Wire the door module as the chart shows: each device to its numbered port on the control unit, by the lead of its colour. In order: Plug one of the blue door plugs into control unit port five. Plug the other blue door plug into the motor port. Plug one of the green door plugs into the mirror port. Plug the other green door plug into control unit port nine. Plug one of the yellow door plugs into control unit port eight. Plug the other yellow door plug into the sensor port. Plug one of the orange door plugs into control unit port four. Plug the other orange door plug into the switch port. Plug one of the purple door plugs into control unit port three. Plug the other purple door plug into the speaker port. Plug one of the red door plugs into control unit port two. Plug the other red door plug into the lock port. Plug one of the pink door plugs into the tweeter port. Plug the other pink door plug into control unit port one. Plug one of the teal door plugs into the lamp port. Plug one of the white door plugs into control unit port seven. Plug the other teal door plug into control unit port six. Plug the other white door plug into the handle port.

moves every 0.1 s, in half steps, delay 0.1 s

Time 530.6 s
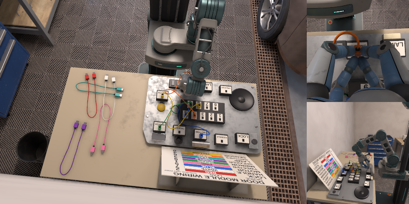C568 R548745375508586550561535429010t500481657i518500657m500510653r491500653e555652404

R499518502
R500516500
R500512500
R500508500498500499500
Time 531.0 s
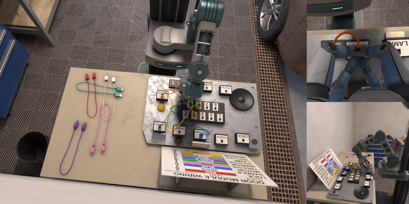C568 R548749375509586550561535429010t500481657i519500657m500510653r491500653e554653402

R500506500
R499504502
R501504503
R499504504
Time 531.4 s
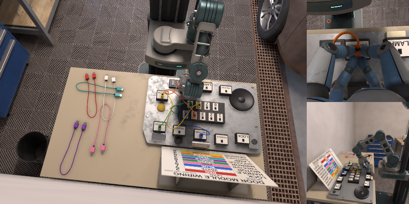C568 R548750375509587549561534429010t500481657i519500657m500510653r491500653e554653402

hold
R499504502
hold
hold
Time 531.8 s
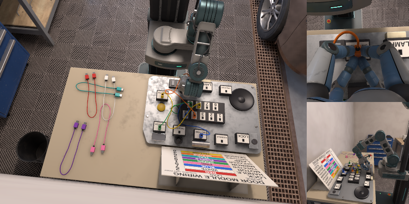C568 R548750376509587549561534429010t500481656i519500657m500510653r491500653e554653402

R500504500
hold
hold
R498502499491500503500
R499500497481500504500
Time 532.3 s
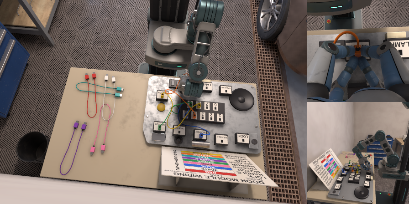C568 R548750376509587549561534428010t500481656i519500657m500510653r491500653e554653402

R499496497472500505500
R499496494469500506500
R499496494467500506500
R499496494464500507500
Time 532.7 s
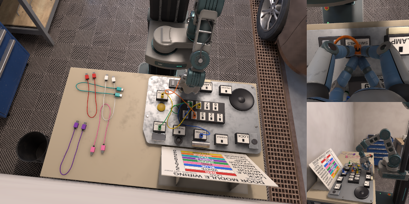C568 R548750375506595531560522423010t500481657i519500657m500510653r491500653e555649412

R499496497461500507500
R499496497461500507500
R500496500461502507500
R501496503464500507500e508482573
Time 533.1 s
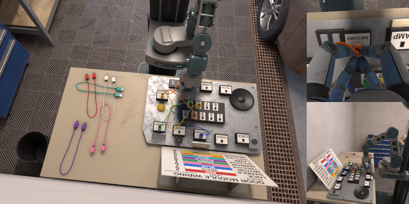C568 R548749374501600505559503419010t500481657i519500657m500510653r491500653e557645428

R501498503481500504500
R499502497497500501500
hold
R499502497503500499500
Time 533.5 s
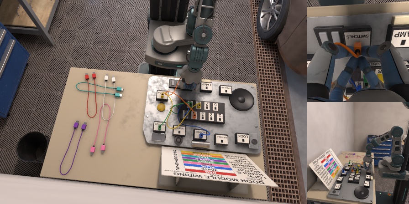C568 R548748374499600494559496419010t500481657i519500657m500510653r491500653e558643436

hold
hold
hold
hold
hold
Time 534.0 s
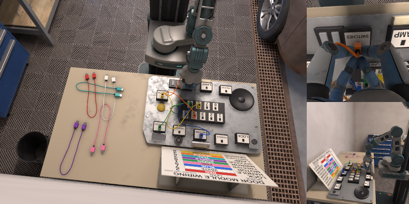C568 R548748374499600495559496419010t500481657i519500657m500510653r491500653e558643436

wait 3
R500504493510500500500t500518491i473500484m500483490r517500489
R500504490517500500500t500520489i469500481m500480487r520500486
R500504490514500500500i469500480m500480486r520500486
R499504494
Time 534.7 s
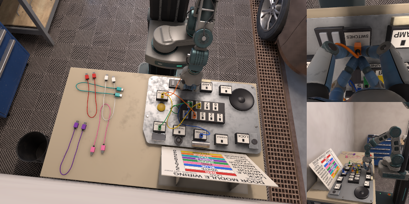C568 R548749373499600501559501419009t500482656i519500657m500509653r491500653e558643432

R499508497i470500481m500481487
R499512497r519500487
R499514497
R500514500
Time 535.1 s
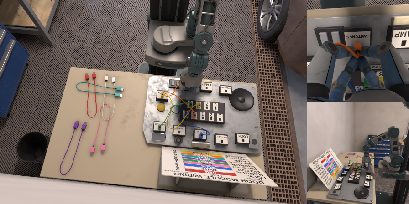C568 R548750373499600504559503419008t500482656i518500657m500509652r491500653e558644429

R500516500
R500518500
R500518500i469500480m500480486r520500486
R500514500
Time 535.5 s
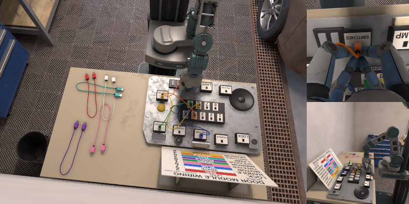C568 R548751373499600504559503419008t500482656i518500657m500509652r491500653e558644428

R500514500
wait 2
R500506500
R498500499
R498498499
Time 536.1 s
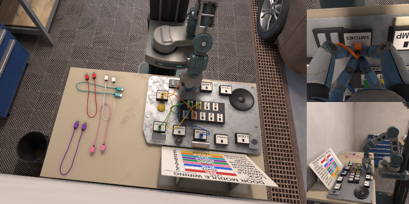C568 R548751373500600504559503419008t500482656i518500656m500509652r491500653e558644428

R498496499
hold
R499496497
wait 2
Rt500517491i472500483m500484489r516500489
Rt500506496i487500492m500497497r502500497
Rt500494500i504500499m500514503r486500503
Rt500490501i510500501m500519505r480500505
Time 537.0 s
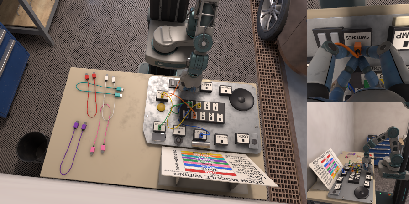C568 R548751373499600503559503419010t500481656i519500657m500510653r491500653e558644429

Rt500490502i511500501
R501498503t500492502
Rt500494501i503500500m500504501
hold
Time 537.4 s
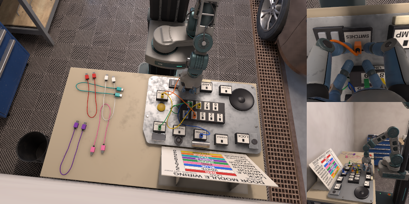C568 R548751373499600503559503419038t500470658i530500658m500527657r472500657e558644429

Rt500498500i499500500
Rt500500499
hold
Rt500501500
Rt500501500
R500496500m500501500r499500500
R500480500
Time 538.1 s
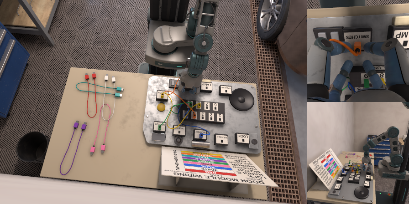C568 R548751373499600503559503419040t500469657i529500658m500529657r471500657e558644429

R498458499
R497428501t500500501
R492408497
R466412486t500501500i501500500
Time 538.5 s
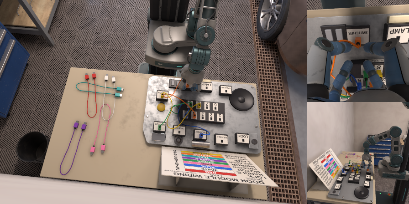C568 R547737373499600503559503419041t500469658i529500658m500530658r470500658e559642436

R434432472500500500500
R410458462498500499500
R402476459497500501500
R398486458496502502500
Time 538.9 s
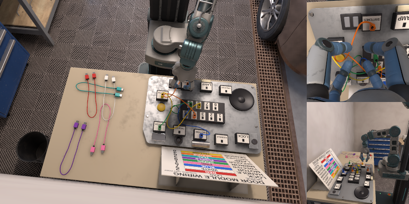C568 R531726366500600501559501419040t500470657i530500658m500530658r470500658e557642430

R398492458494502501500
R396496457492500502500
R398498458492500502500
R398498458492502502500
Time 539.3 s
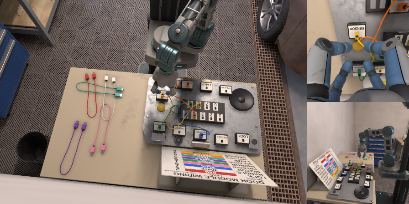C568 R509725357499600497559498419040t500470657i530500658m500530658r470500658e550643417

R398500458489502502500
R398500458489500502500
R399500459489500502500
R400500458488502504500e437522457
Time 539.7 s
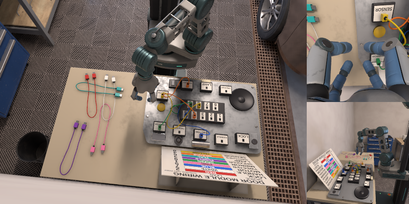C568 R490725350498600491559494419040t500470657i530500658m500530658r470500658e541645408

R398500458488502504500
R398500461489502502500
R398502458487502501500
R398502458486502503500
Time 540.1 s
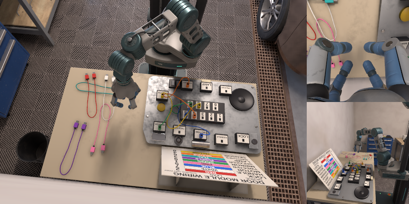C568 R468725341497599484558489419040t500470657i530500658m500530658r470500658e527650398

R399500459488502504500
R400502458489500502500
R399506457489500502500
R398512458489502502500
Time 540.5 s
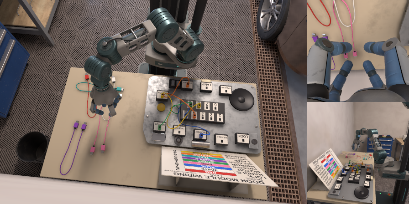C568 R444725331495597476557483420040t500470657i530500658m500530658r470500658e505656387

R402518459489502502500
R404530460490502500500
R406542460490500500500
R416558464492500502500e422556475
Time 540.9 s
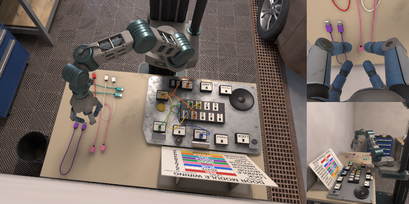C568 R426730324494595471557479420040t500470657i530500658m500530658r470500658e490662382

R428572470
R451580476494500501500
R469582486
R486564493
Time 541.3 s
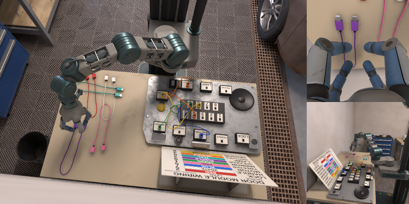C568 R412745318495594467557476421040t500470657i530500658m500530658r470500658e474673377

R499544494
R502522497
hold
hold
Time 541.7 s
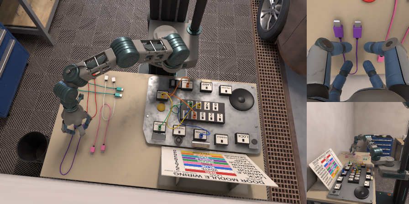C568 R411753317494594467557476422040t500470657i530500658m500530658r470500658e473678376

hold
R501512503499504502500
R499524504
R501530503500504500500
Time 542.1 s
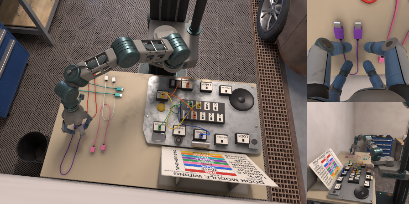C568 R411754318493594466556476421040t500470657i530500658m500530658r470500658e473678376

R497532501500504500500
R500528500500504500500
R503524499
R501518498
